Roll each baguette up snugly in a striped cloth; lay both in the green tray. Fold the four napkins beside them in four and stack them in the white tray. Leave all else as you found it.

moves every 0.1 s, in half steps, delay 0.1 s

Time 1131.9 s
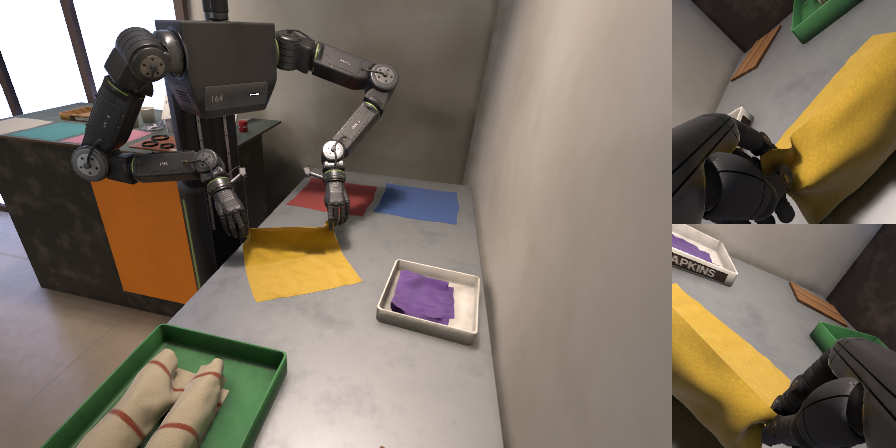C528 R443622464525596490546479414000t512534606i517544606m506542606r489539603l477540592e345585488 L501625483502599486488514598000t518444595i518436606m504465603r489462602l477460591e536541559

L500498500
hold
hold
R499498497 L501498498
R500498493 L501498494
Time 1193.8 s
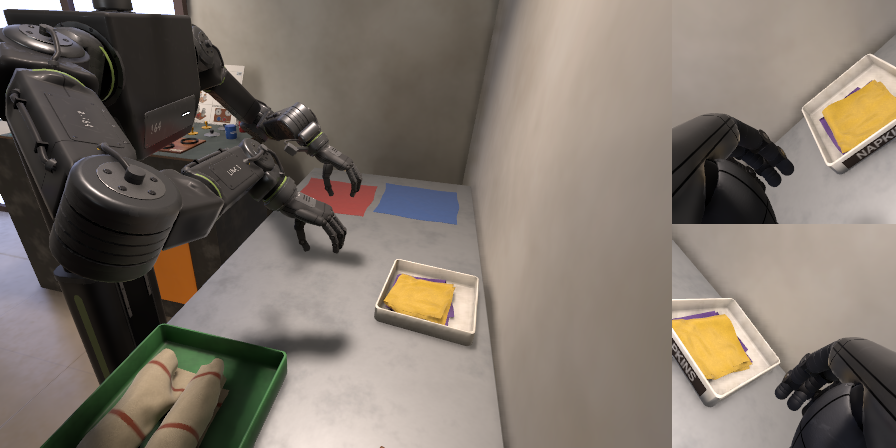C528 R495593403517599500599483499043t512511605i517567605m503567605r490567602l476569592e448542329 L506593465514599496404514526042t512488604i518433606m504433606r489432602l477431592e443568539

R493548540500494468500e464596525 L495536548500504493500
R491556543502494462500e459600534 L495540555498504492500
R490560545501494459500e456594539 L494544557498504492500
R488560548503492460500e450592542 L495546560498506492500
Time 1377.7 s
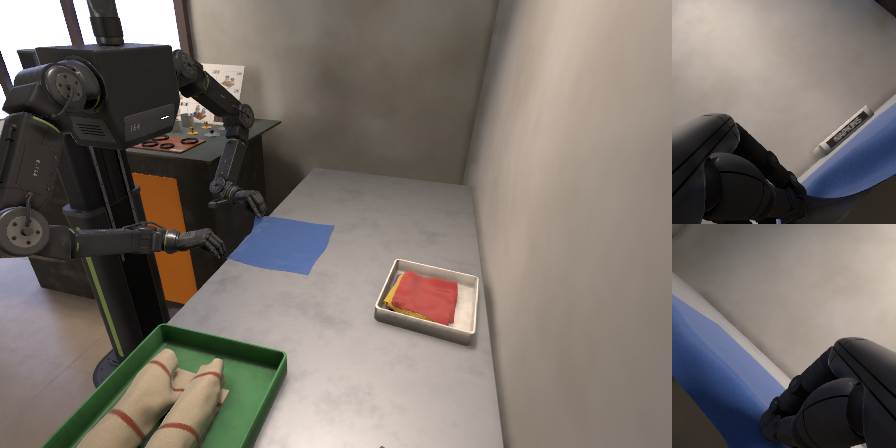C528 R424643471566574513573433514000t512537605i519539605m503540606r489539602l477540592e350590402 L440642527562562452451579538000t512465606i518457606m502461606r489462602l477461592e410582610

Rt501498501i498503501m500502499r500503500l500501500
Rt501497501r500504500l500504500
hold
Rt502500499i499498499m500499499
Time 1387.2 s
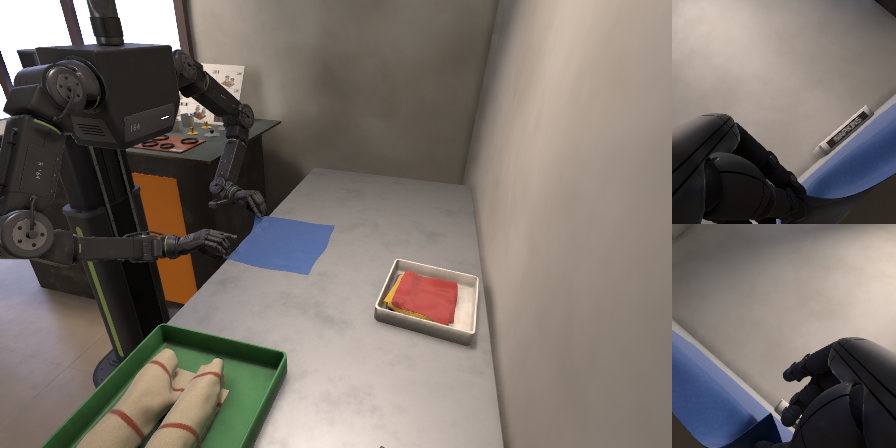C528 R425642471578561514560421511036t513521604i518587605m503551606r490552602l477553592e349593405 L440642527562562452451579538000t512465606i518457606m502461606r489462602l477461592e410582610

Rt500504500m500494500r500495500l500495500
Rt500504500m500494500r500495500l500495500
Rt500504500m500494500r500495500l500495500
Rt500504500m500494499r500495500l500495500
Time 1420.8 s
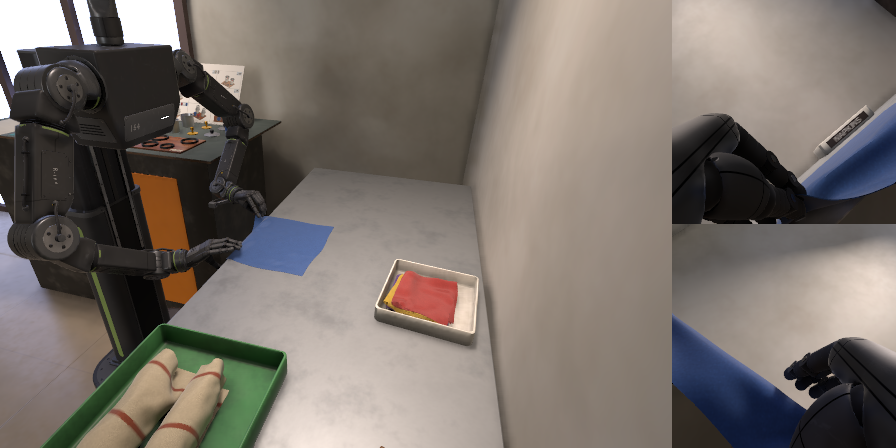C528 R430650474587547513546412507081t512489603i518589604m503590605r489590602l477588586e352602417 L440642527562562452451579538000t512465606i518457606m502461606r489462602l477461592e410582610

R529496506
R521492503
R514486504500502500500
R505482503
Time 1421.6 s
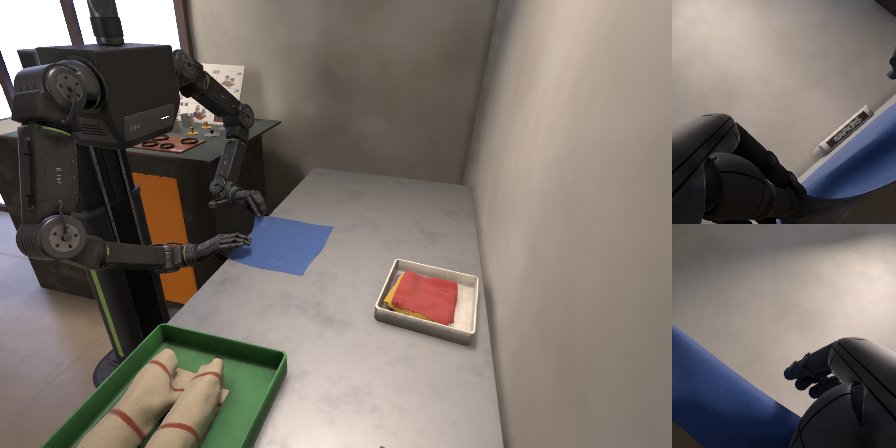C528 R436646475588547511547412506081t512489603i518589604m503590605r489590602l477588586e355602418 L440642527562562452451579538000t512465606i518457606m502461606r489462602l477461592e410582610

R496478500
R493482500500500500500
R491484499499500502500
R489486498501500503500
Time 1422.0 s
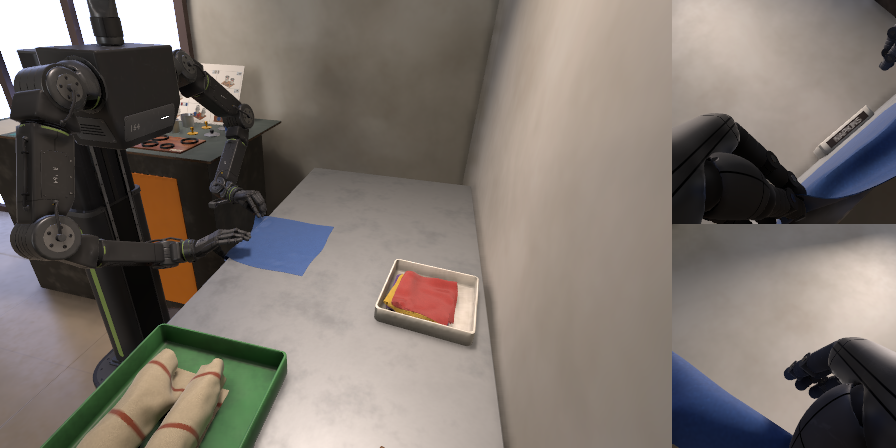C528 R436643475587547511547412506081t512489603i518589604m503590605r489590602l477588586e353601416 L440642527562562452451579538000t512465606i518457606m502461606r489462602l477461592e410582610

R491484499500500504500
R493484500500500504500
R496482500500500504500
R496482500500500504500
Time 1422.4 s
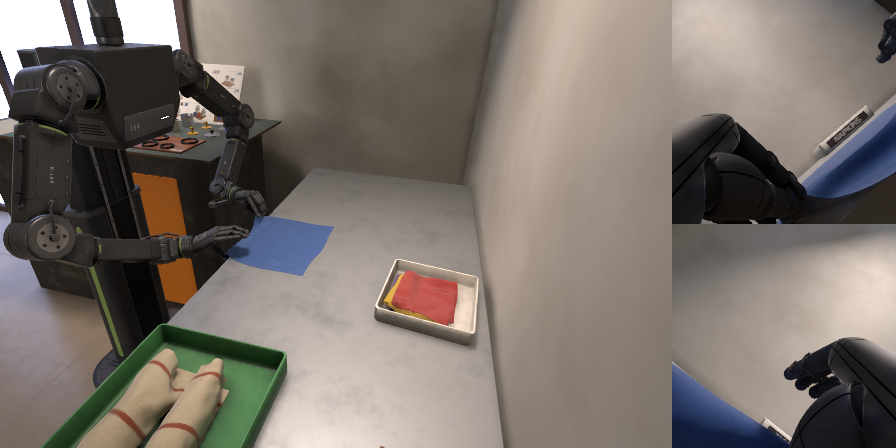C528 R434640475586549511549413506081t512489603i518589604m503590605r489590602l477588586e352600414 L440642527562562452451579538000t512465606i518457606m502461606r489462602l477461592e410582610

R496482500500500504500
R493482500500500504500
R491484499
R491484499500500504500
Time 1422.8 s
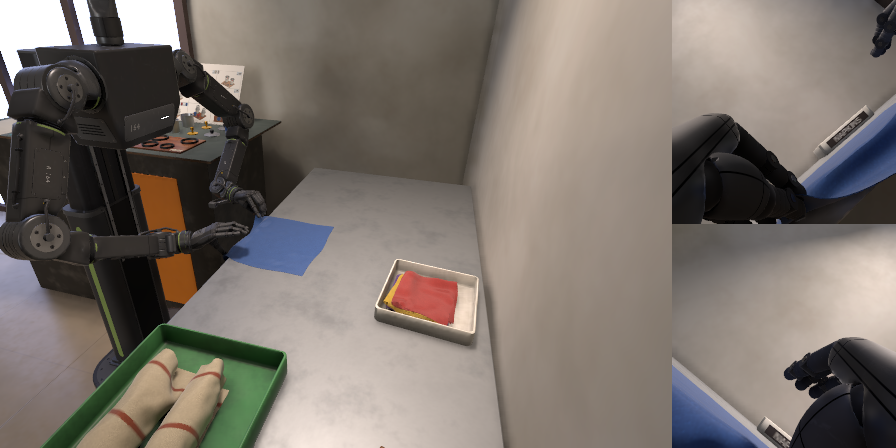C528 R434638475585552510552415506081t512489603i518589604m503590605r489590602l477588586e351599412 L440642527562562452451579538000t512465606i518457606m502461606r489462602l477461592e410582610

R491484499
R493486500
R494490499499500502500
hold
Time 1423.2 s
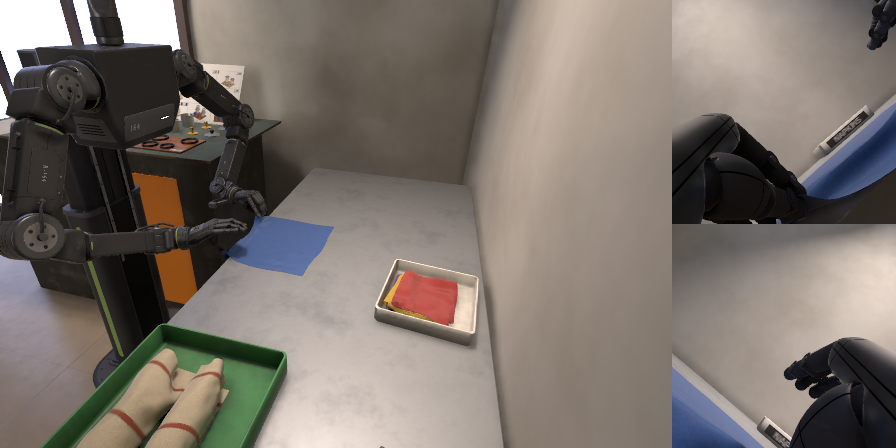C528 R432635475584554510554416506081t512489603i518589604m503590605r489590602l477588586e349598411 L440642527562562452451579538000t512465606i518457606m502461606r489462602l477461592e410582610

hold
hold
hold
hold
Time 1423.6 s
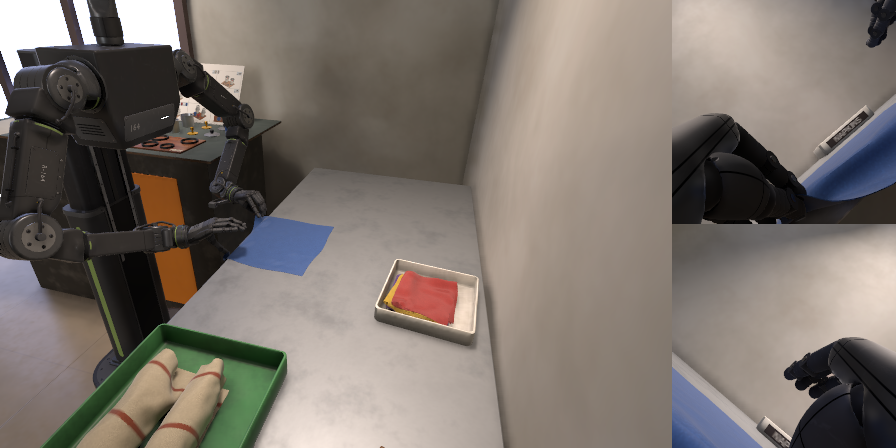C528 R432635475583554510554416507081t512489603i518589604m503590605r489590602l477588586e349597410 L440642527562562452451579538000t512465606i518457606m502461606r489462602l477461592e410582610

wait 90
R496492500
R494486499
R495476497
R500468493502500501500
R512464488501498503500
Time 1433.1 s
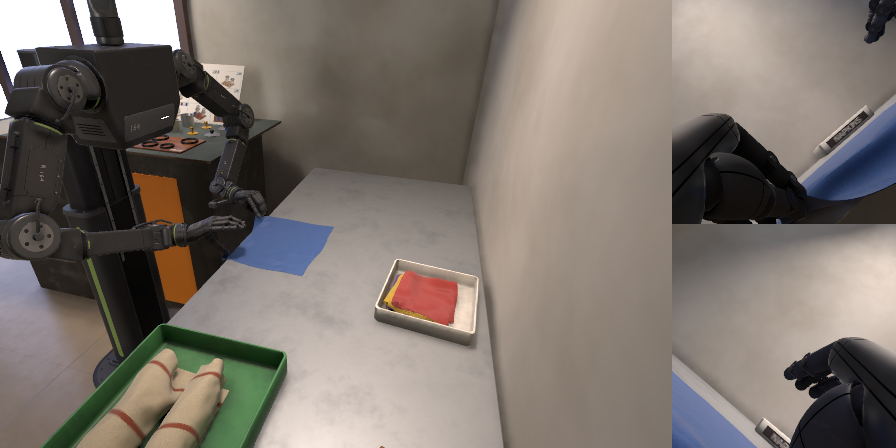C528 R432633475583555510554416507081t512489603i518589604m503590605r489590602l477588586e348597409 L440642527562562452451579538000t512465606i518457606m502461606r489462602l477461592e410582610

R525468482
R538476478500500504500
R546486476
R551496477500500504500
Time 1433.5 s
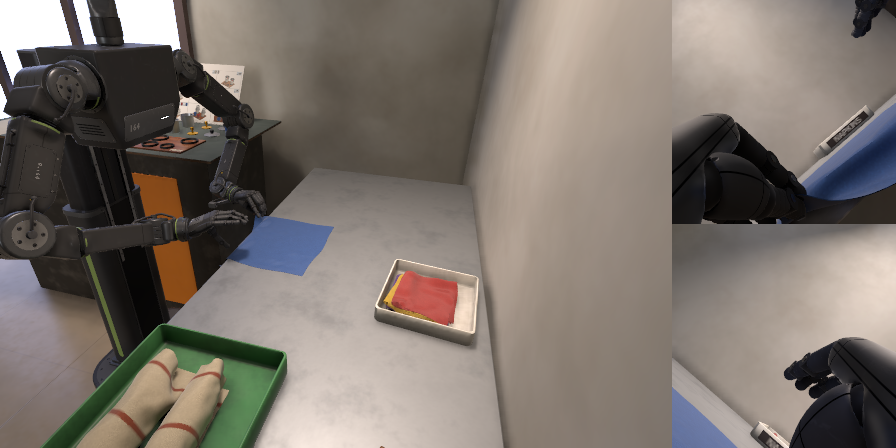C528 R435628472582556511556417507081t512489603i518589604m503590605r489590602l477588586e349594406 L440642527562562452451579538000t512465606i518457606m502461606r489462602l477461592e410582610

R551504477
R546512481500500504500e532498498
R538516483
R528518488
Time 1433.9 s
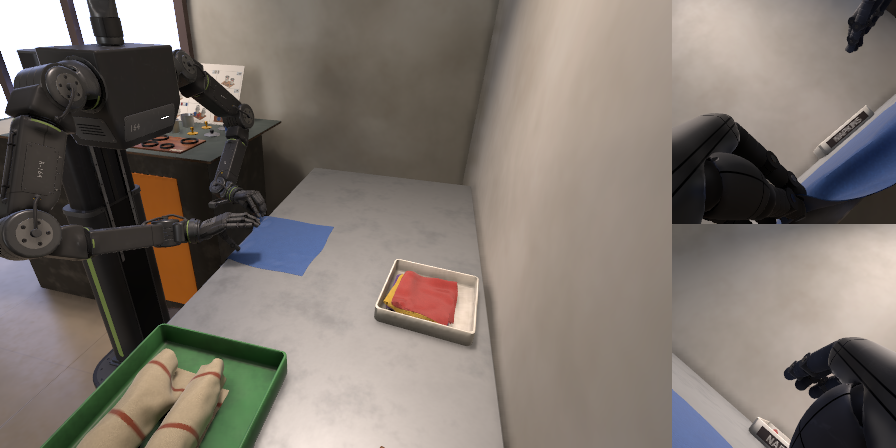C528 R444628469581558511557418507081t512489603i518589604m503590605r489590602l477588586e354594406 L440642527562562452451579538000t512465606i518457606m502461606r489462602l477461592e410582610

R517520491
R508516495
R505514496
hold
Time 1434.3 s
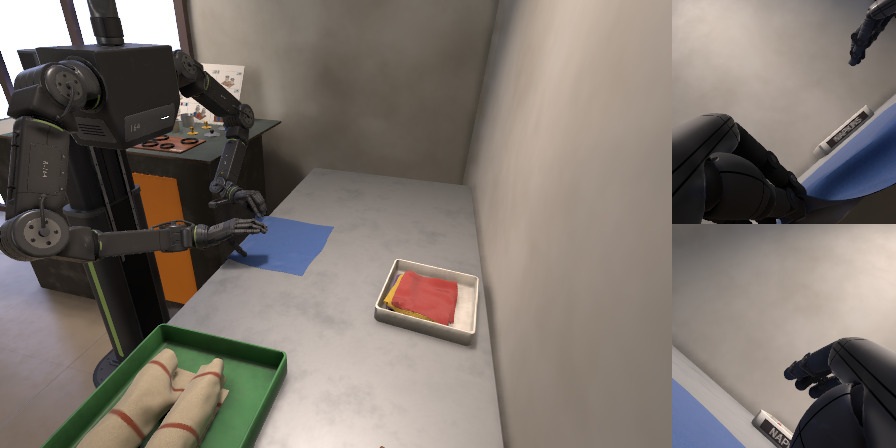C528 R448631467580559511558419507081t512489603i518589604m503590605r489590602l477588586e356594406 L440642527562562452451579538000t512465606i518457606m502461606r489462602l477461592e410582610

hold
hold
hold
hold
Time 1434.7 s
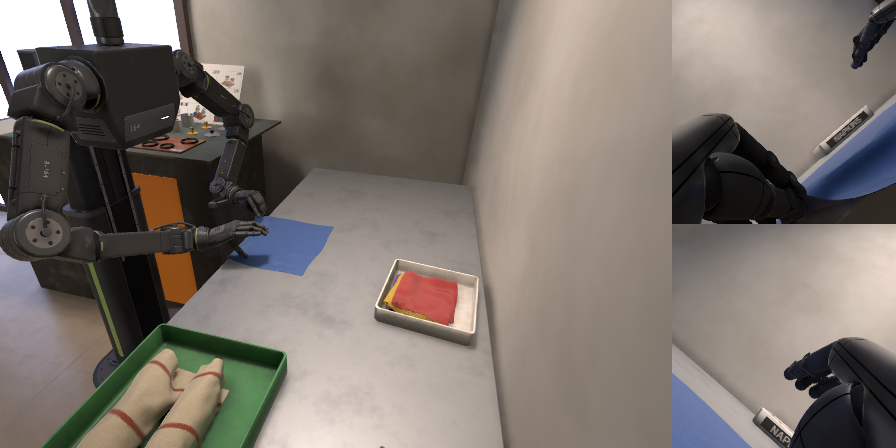C528 R448632467580559510558419507081t512490603i518589604m503590605r489590602l477588586e357595407 L440642527562562452451579538000t512465606i518457606m502461606r489462602l477461592e410582610

hold
Rt501500500
hold
hold
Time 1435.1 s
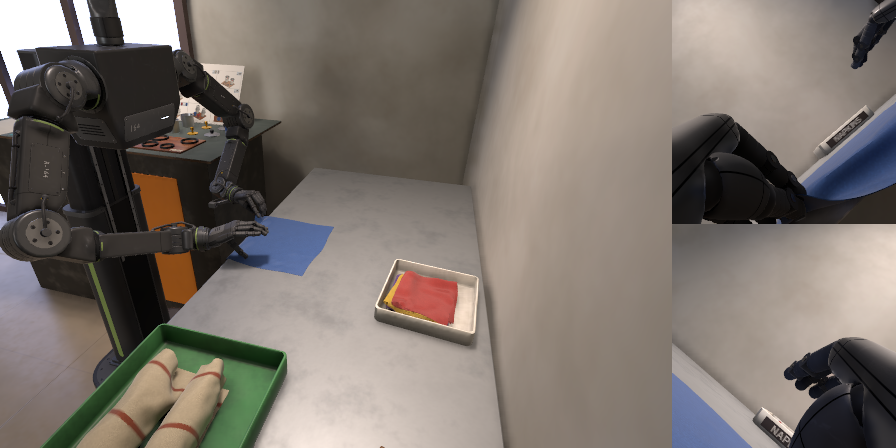C528 R448632467580559510558419507081t512490603i518589604m503590605r489590602l477588586e357595407 L440642527562562452451579538000t512465606i518457606m502461606r489462602l477461592e410582610

hold
Rt500499499
hold
Rt500499500
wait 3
Rt500499500
R501500498
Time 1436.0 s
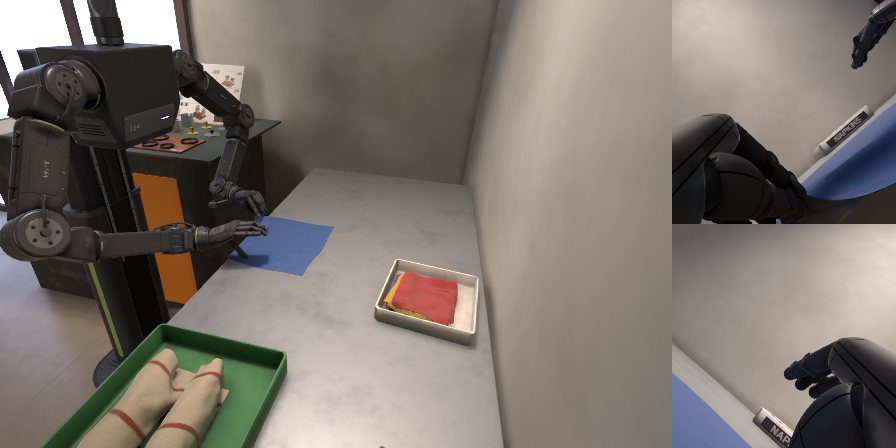C528 R448632467580559510558419507081t513490603i518589604m503590605r489590602l477588586e357595407 L440642527562562452451579538000t512465606i518457606m502461606r489462602l477461592e410582610

R505502499
R510502499t499499499
R512500500
R514500499
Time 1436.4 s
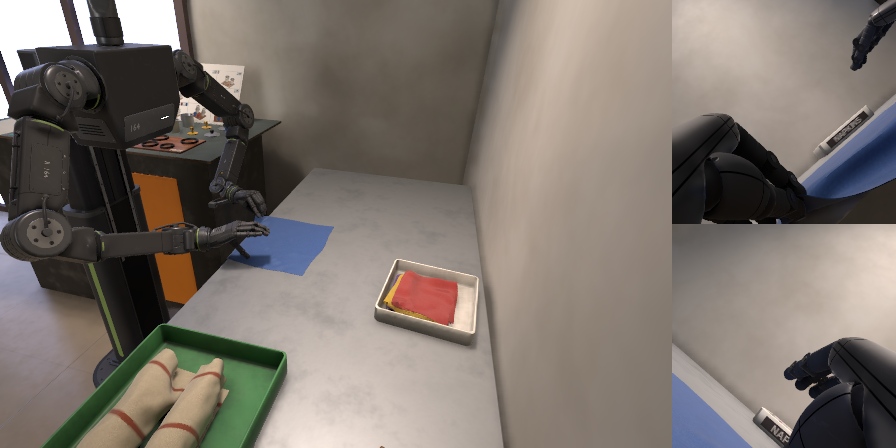C528 R450633467580559510558419507081t513491604i518589604m503590605r489590602l477588586e357595407 L440642527562562452451579538000t512465606i518457606m502461606r489462602l477461592e410582610

R514500499
R514500499
R513500498
R513500498t501499500
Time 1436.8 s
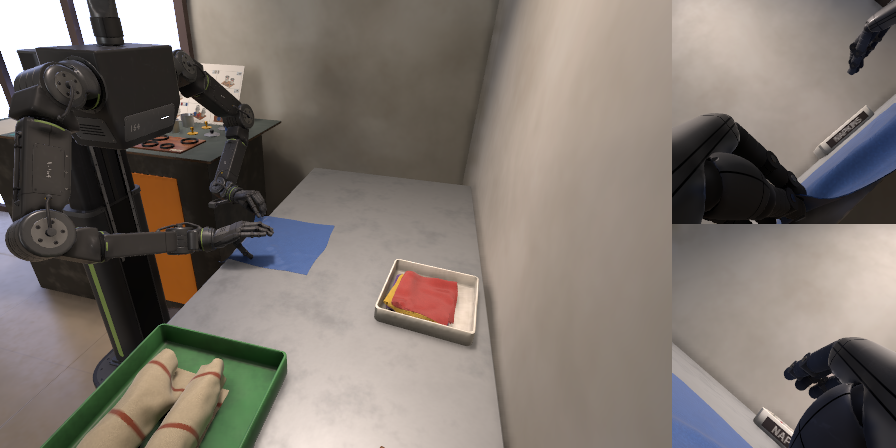C528 R452633467580559511558419507081t512491603i518589604m503590605r489590602l477588586e359595408 L440642527562562452451579538000t512465606i518457606m502461606r489462602l477461592e410582610

R511500497t501500500
R508500498
Rt501500500
hold
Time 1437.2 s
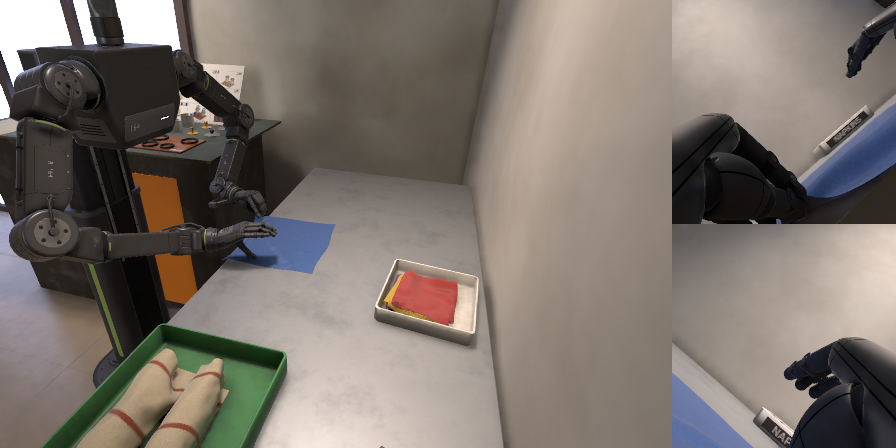C528 R454633466580559510558419507081t513492603i518589604m503590605r489590602l477588586e360595408 L440642527562562452451579538000t512465606i518457606m502461606r489462602l477461592e410582610

R500498500t500501500
hold
Rt500499500
Rt499497500
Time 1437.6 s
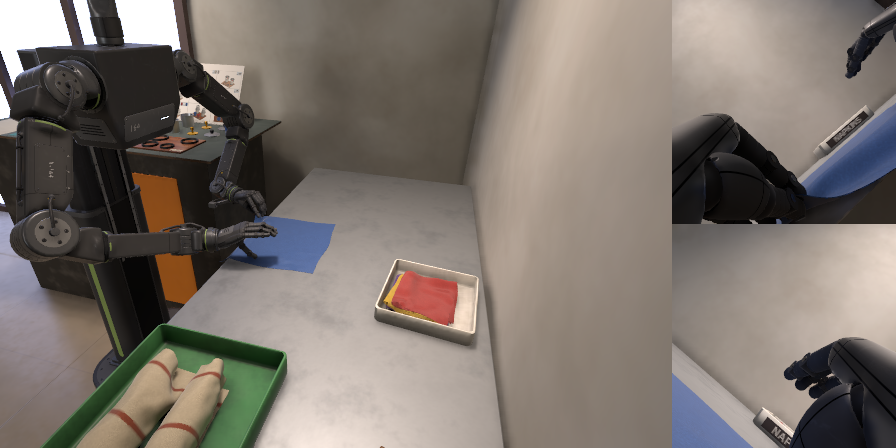C528 R454633466580559510558419507081t513493603i518589604m503590605r489590602l477588586e360595408 L440642527562562452451579538000t512465606i518457606m502461606r489462602l477461592e410582610

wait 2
Rt500498499
Rt500497499
hold
R496494500
R490486501t500496499
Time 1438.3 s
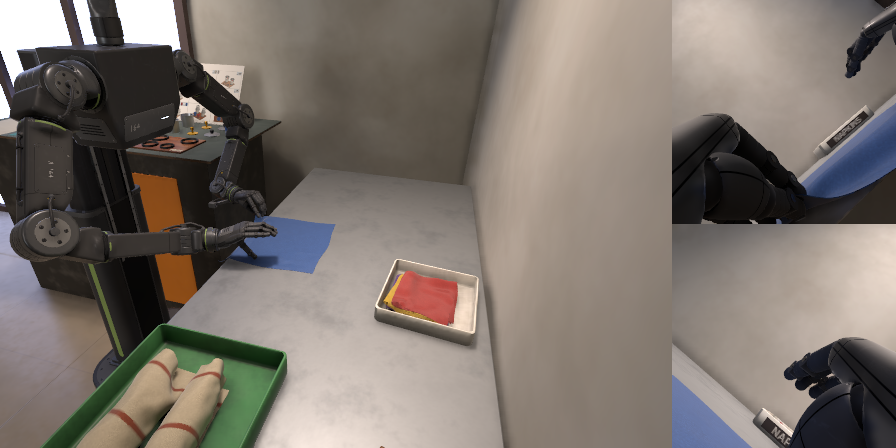C528 R454633466580559510558419507081t513491604i518589604m503590605r489590602l477588586e360595408 L440642527562562452451579538000t512465606i518457606m502461606r489462602l477461592e410582610

R481478500
R468474502t499500500
R454474503t500502501
R440476507499500497500
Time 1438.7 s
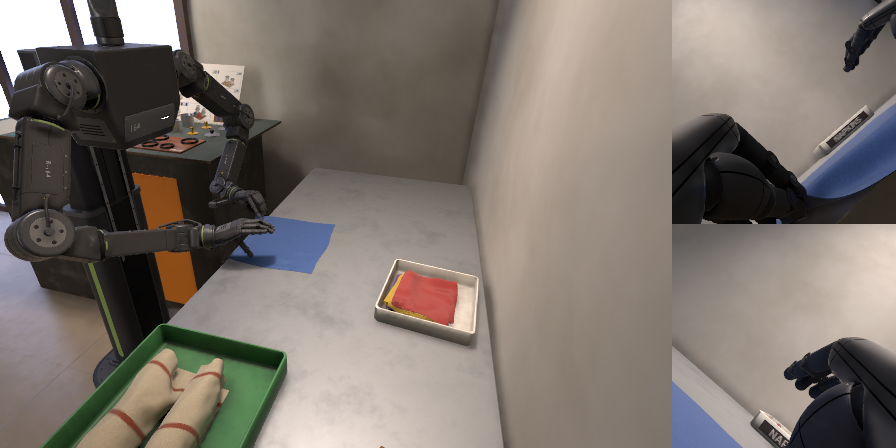C528 R452630466580559510559419507081t513488603i518589604m503590605r489590602l477588586e358594407 L440642527562562452451579538000t512465606i518457606m502461606r489462602l477461592e410582610

R430484508
R423490508500500496500
R420494509e461488487
R419496511e463488488
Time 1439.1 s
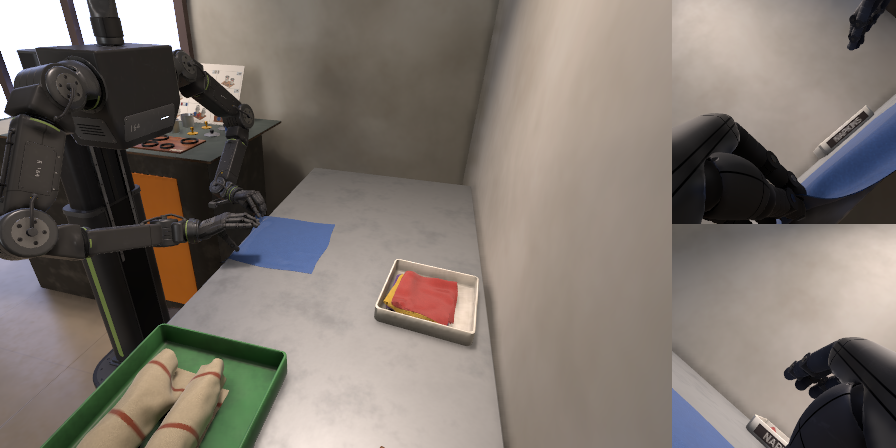C528 R441627467581558510558419507081t513490603i518589604m503590605r489590602l477588586e352593404 L440642527562562452451579538000t512465606i518457606m502461606r489462602l477461592e410582610

R420502509502500497500e466488491
R425508509500500496500
R429520509500500496500
R438532510
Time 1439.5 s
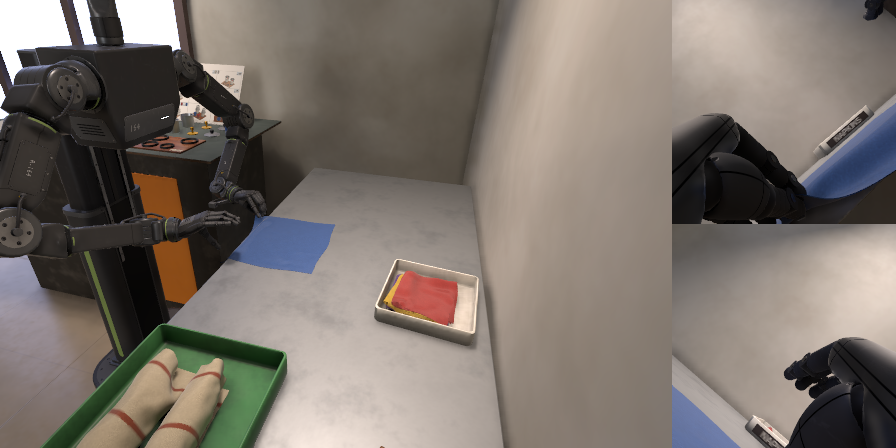C528 R428627469582557510556418507081t513490603i518589604m503590605r489590602l477588586e345591403 L440642527562562452451579538000t512465606i518457606m502461606r489462602l477461592e410582610

R453548509500500496500
R467558508
R483562506
R491558504
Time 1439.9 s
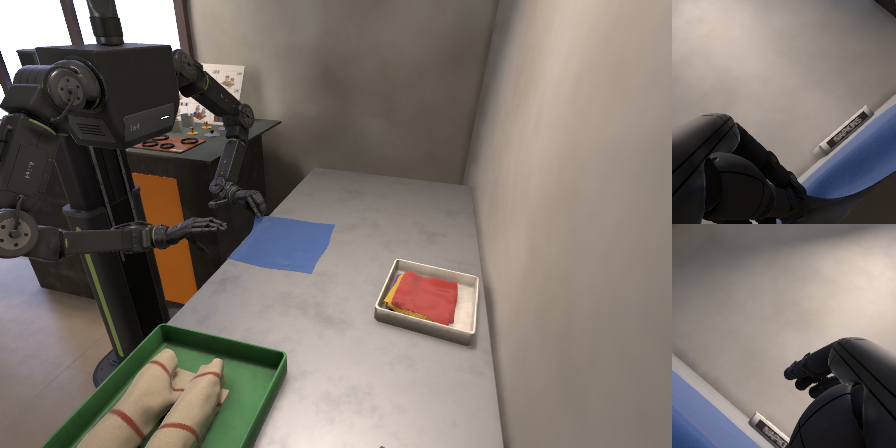C528 R420634470583555510554416507081t513490603i518589604m503590605r489590602l477588586e342592405 L440642527562562452451579538000t512465606i518457606m502461606r489462602l477461592e410582610

R498546503
R501532503
hold
hold
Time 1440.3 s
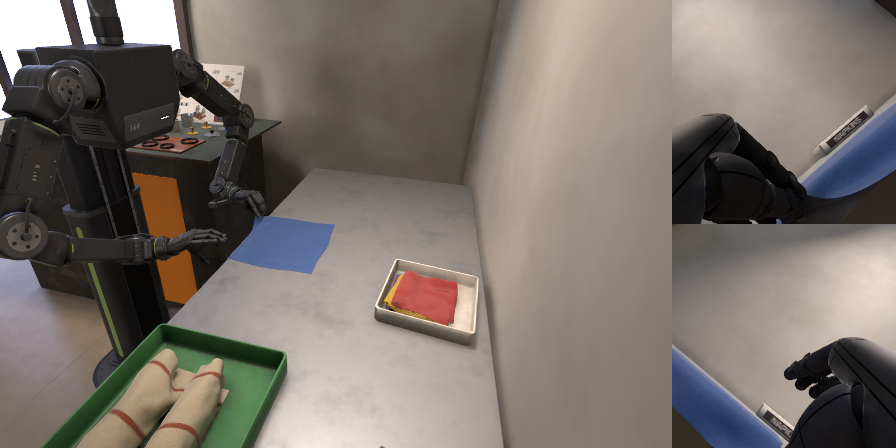C528 R419642471583554510554416507081t513490603i518589604m503590605r489590602l477588586e343596409 L440642527562562452451579538000t512465606i518457606m502461606r489462602l477461592e410582610

R497502501
hold
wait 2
R500500500t500509501i500495501m500494500r500494500l500496502
R503502499i500489501m500489500r500488500l500492504
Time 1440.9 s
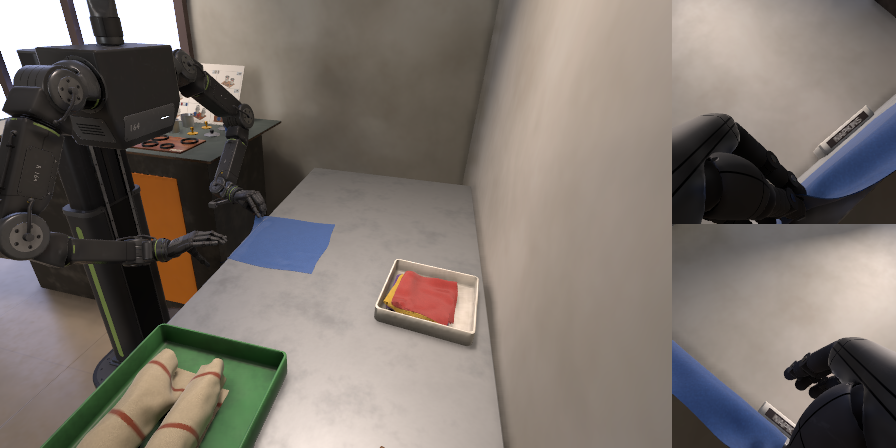C528 R419643471583555510554416507081t513490603i518589604m503589605r489589602l477588586e343596409 L440642527562562452451579538000t512465606i518457606m502461606r489462602l477461592e410582610

R504506498t500507501i500494501m500489500r500494500l500492504
R505510499501500498500t500504500i500496500m500495500r500495500
R505514499t500504500i500499500m500501500l500499501
R507514500t500512500i500494500m500499500l500499500
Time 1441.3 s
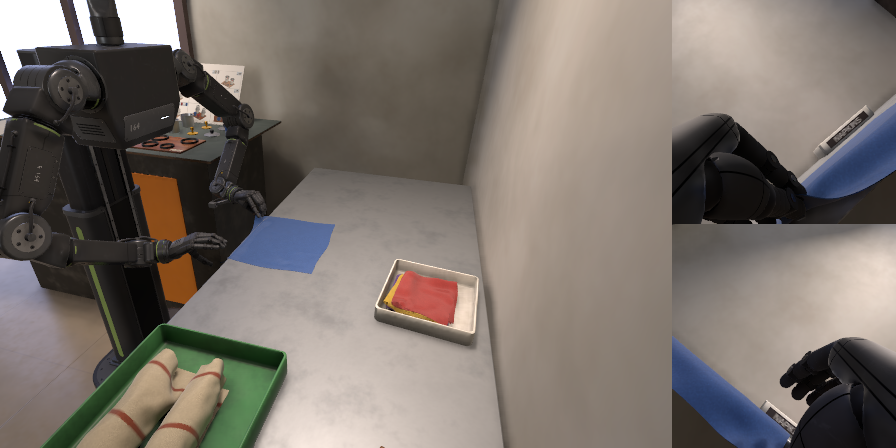C528 R420644471583554511554416506067t513500605i518579606m503578605r489580602l477579590e344596410 L440642527562562452451579538000t512465606i518457606m502461606r489462602l477461592e410582610

R508514498t500501500i500501500m500499500
R508514498i500500499
R510514499499500497500t500495500i500501500
R510514499i500499500
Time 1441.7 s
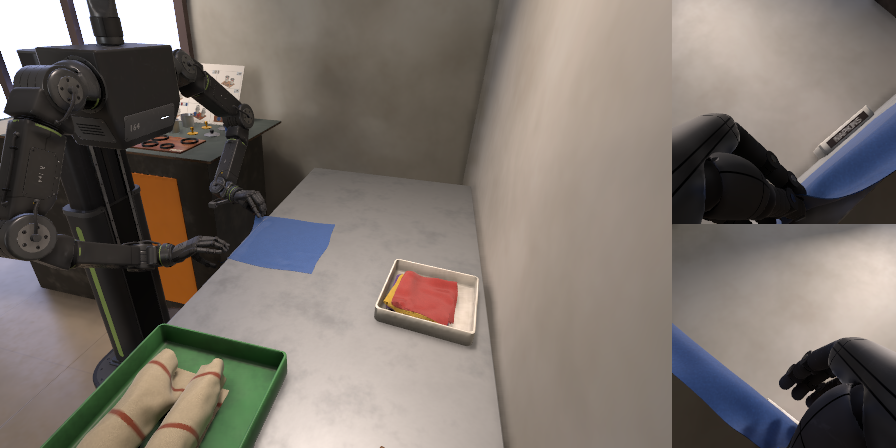C528 R422647471584554511553416506063t513503605i518578605m503578605r489578602l477576591e345598411 L440642527562562452451579538000t512465606i518457606m502461606r489462602l477461592e410582610

R514510499
R521506501
R527502502
R528500503
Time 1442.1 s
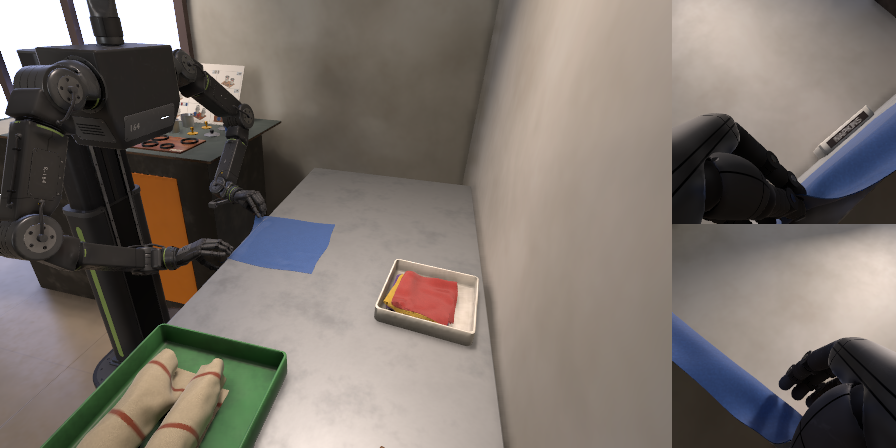C528 R425649471584553510552415506064t513501605i518577605m503578605r489578602l477576591e347599413 L440642527562562452451579538000t512465606i518457606m502461606r489462602l477461592e410582610

R530500501
R530498501
R528496503
R526494504
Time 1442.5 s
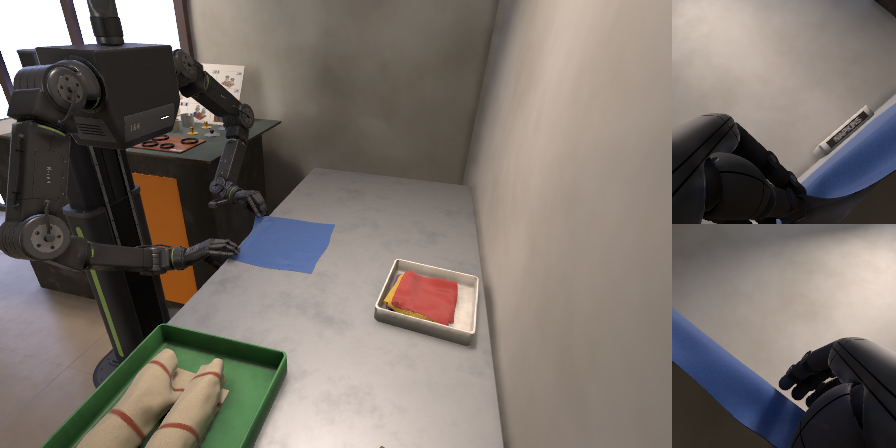C528 R430649471584553510553415507064t513501605i518577605m503578605r489578602l477576591e349600414 L440642527562562452451579538000t512465606i518457606m502461606r489462602l477461592e410582610

R518492501
R512492500
R504492500
R500492500
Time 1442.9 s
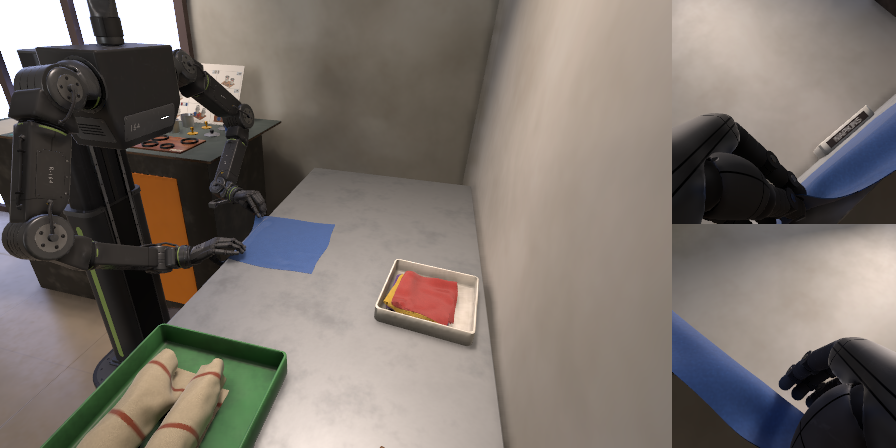C528 R433648472584553510553415507064t513501605i518577605m503578605r489578602l477576591e351600414 L440642527562562452451579538000t512465606i518457606m502461606r489462602l477461592e410582610

hold
hold
hold
R497496501
R496494500
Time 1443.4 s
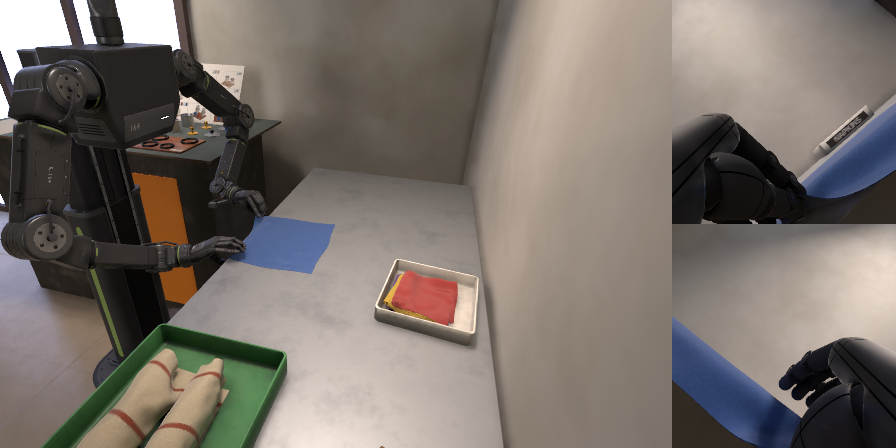C528 R433647472584553510553415507064t513501605i518577605m503578605r489578602l477576591e351600414 L440642527562562452451579538000t512465606i518457606m502461606r489462602l477461592e410582610

R493490500
R493488500
R492486502
R490486501
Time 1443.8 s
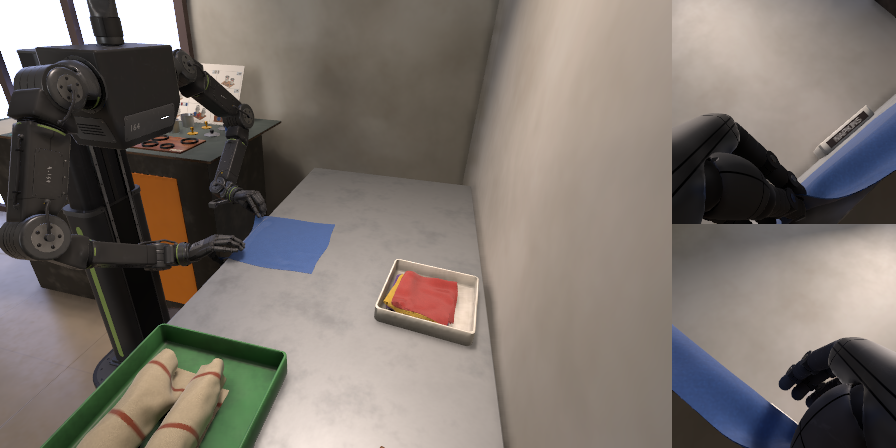C528 R432645472584553510553415507064t513501605i518577605m503578605r489578602l477576591e351599413 L440642527562562452451579538000t512465606i518457606m502461606r489462602l477461592e410582610

R490486501
R490484501
R491484499
R493484500
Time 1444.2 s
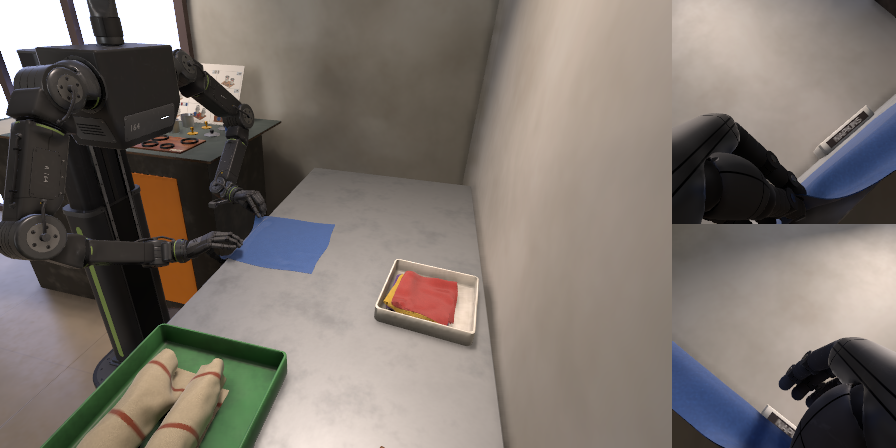C528 R431643472584553510553415507064t513501605i518577605m503578605r489578602l477576591e349599412 L440642527562562452451579538000t512465606i518457606m502461606r489462602l477461592e410582610

R493482500
R495484501
R495486501
R497490501
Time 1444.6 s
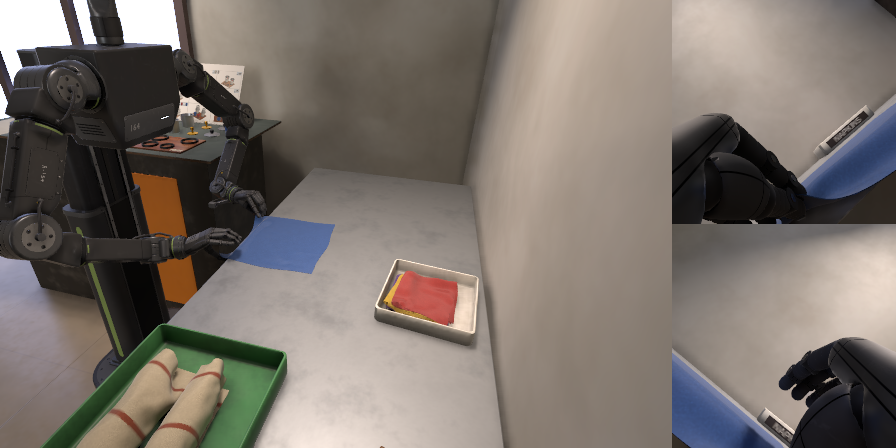C528 R430640472584553510553415507064t513501605i518577605m503578605r489578602l477576591e348598411 L440642527562562452451579538000t512465606i518457606m502461606r489462602l477461592e410582610

R497492501
hold
hold
hold
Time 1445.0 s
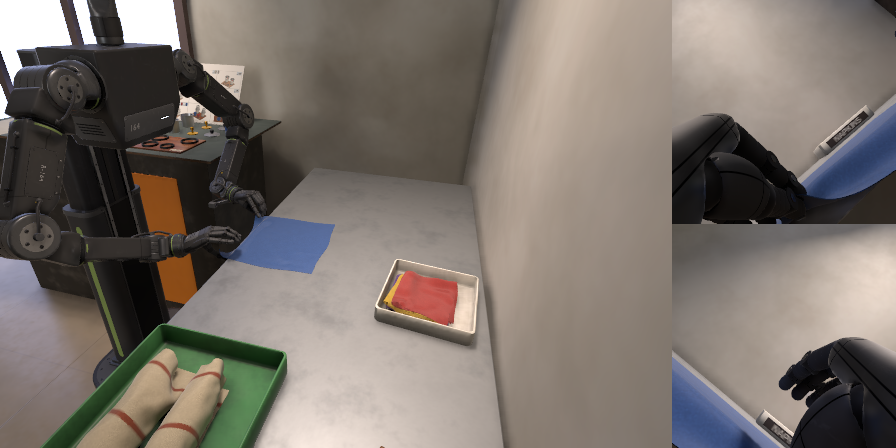C528 R430639472584553510553415507064t513501605i518577605m503578605r489578602l477576591e348597410 L440642527562562452451579538000t512465606i518457606m502461606r489462602l477461592e410582610

R498500499t500502500i500498500m500497500r500497500l500497500
Rt500507500i500492500m500492500r500491500l500492500
R496502500t500511500i500489500m500488500r500488500l499489500
R494502499501500503500t500511500i500489500m500488500r500488500l499492499
R494504499t500510500i500488500m500488500r500489500l499498499
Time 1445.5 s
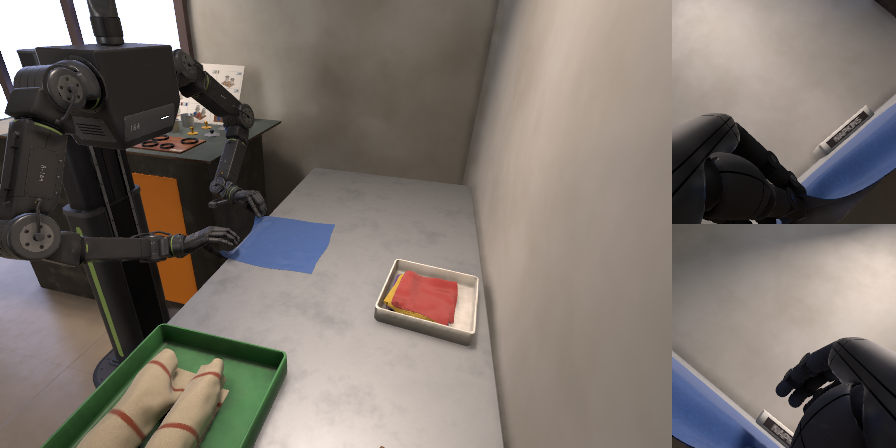C528 R430640472584553510553415507046t513509605i518568606m503568605r489568602l477565592e348597410 L440642527562562452451579538000t512465606i518457606m502461606r489462602l477461592e410582610

R494504499t500509500i500495500m500495500r500495500l500497500
Rt500503500i500495500m500496500r500496500l500497500
R495502501499500502500t500504500i500498500
R495502501t500505499i500495499m500497499r500493500l500493500
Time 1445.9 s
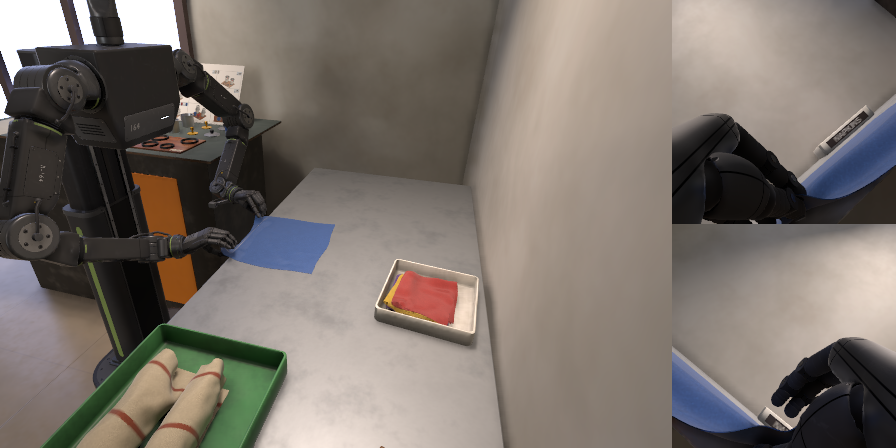C528 R429640472583554511554416506029t513518605i518560606m503560605r489560602l477561592e347597410 L440642527562562452451579538000t512465606i518457606m502461606r489462602l477461592e410582610

R494504499t500502500i500499500m500499500r500499500l500499500
R494504499i500501500r500501500l500501500
R494504499499500502500
hold
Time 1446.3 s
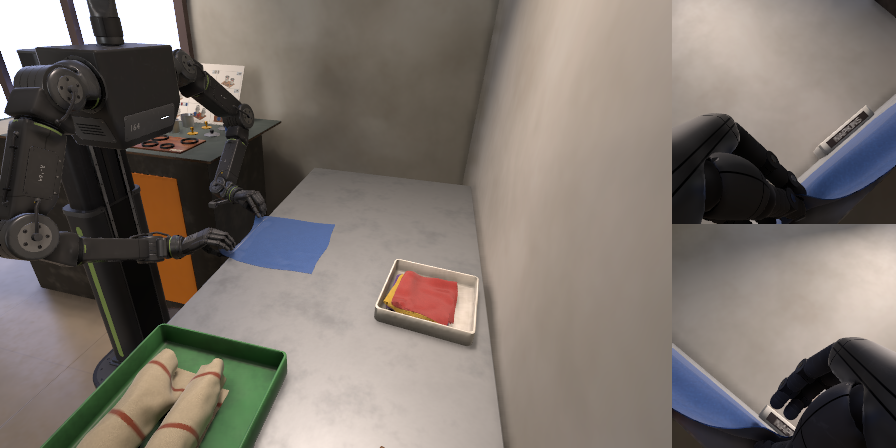C528 R428641472583555510554416507026t513520605i518558605m503558605r489558602l477560592e347597410 L440642527562562452451579538000t512465606i518457606m502461606r489462602l477461592e410582610

R496502500501500503500
R496502500
R496502500
hold
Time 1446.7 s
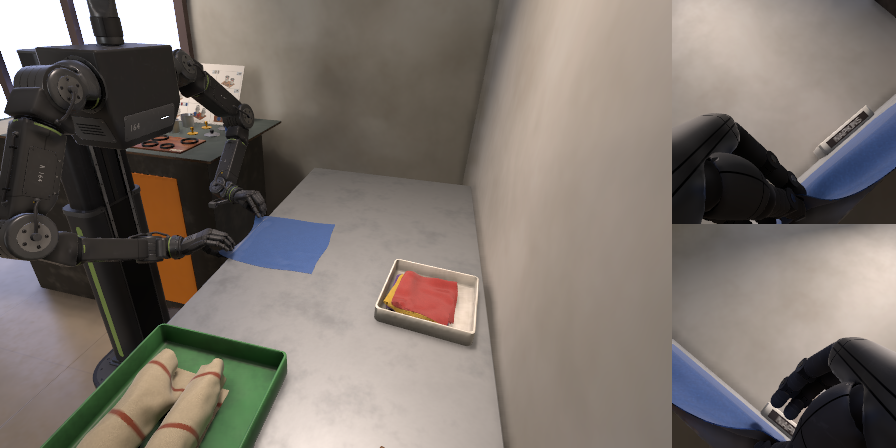C528 R428642472582556510556417507026t513520605i518559605m503558605r489559602l477560592e347597410 L440642527562562452451579538000t512465606i518457606m502461606r489462602l477461592e410582610

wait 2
Rt500506500i500495500m500495500r500495500l500495500
R497500501
R496500500499500502500t500506500i500495500m500495500r500495500l500495500
R496502500t500504499m500498500r500494500l500494500
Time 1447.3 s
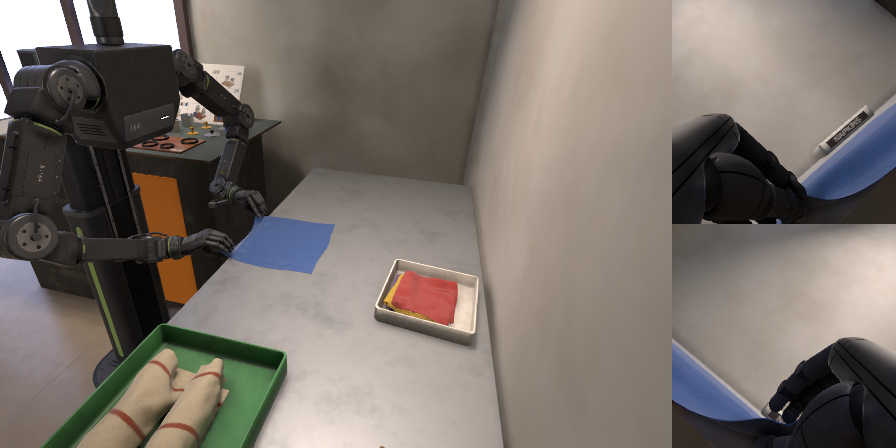C528 R428642472582556510556417507017t513525605i518555605m503554605r489554602l476556592e347597410 L440642527562562452451579538000t512465606i518457606m502461606r489462602l477461592e410582610

R494502499t501511497i500494499m500497499r500494500l500494500
Rt499500500i500498500m500499500r501500500l501500500
R496502500499500502500t499498501r500502500
hold
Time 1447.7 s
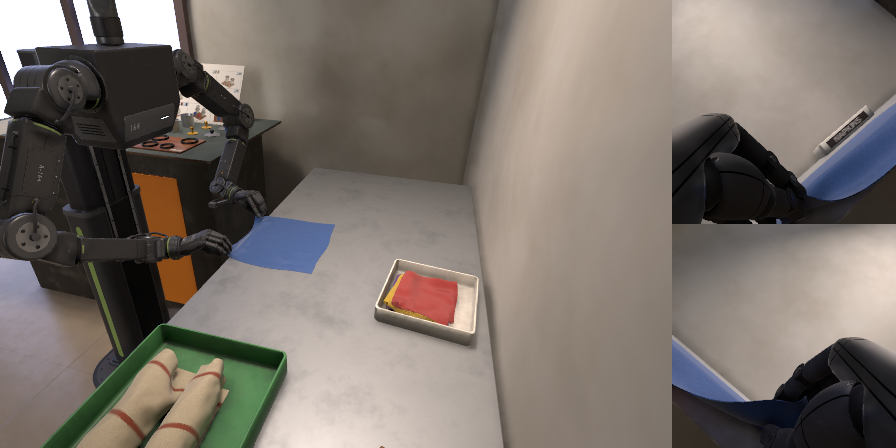C528 R427642472582557510556418507008t513530604i518550605m503552605r490550602l477552592e346597410 L440642527562562452451579538000t512465606i518457606m502461606r489462602l477461592e410582610

Rt500498500i500501500l500501500
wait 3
R497498498t500502500i500497500m500497500r500496500l500497500
Rt500504500i500495500m500495500r500494500l500495500
R496498500502500501500t500504500i500495500m500494500r500494500l500495500
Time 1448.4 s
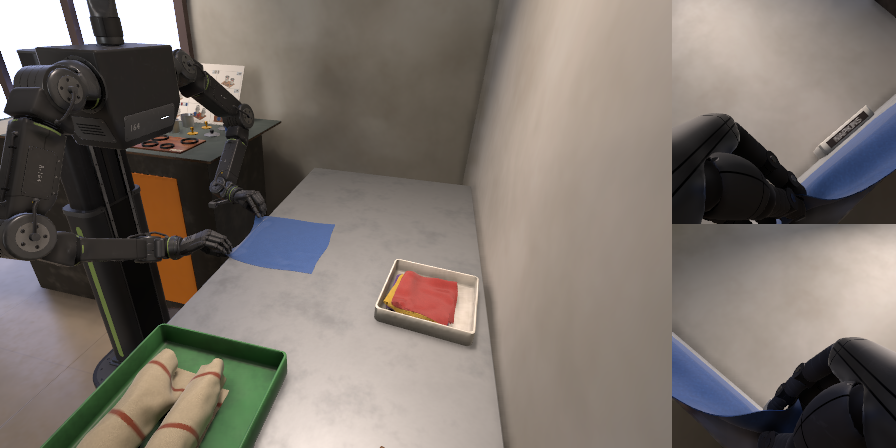C528 R427643472581557510557418507011t512527604i518551605m503551605r489551602l477553592e346597410 L440642527562562452451579538000t512465606i518457606m502461606r489462602l477461592e410582610

Rt500504500i500495500m500494500r500494500l500495500
R496498500501500503500t500504500i500495500m500494500r500494500l500495500
Rt500504500i500494499m500494499r500494499l500495500
R496498500t500505500i500494498m500494499r500495499l500494500
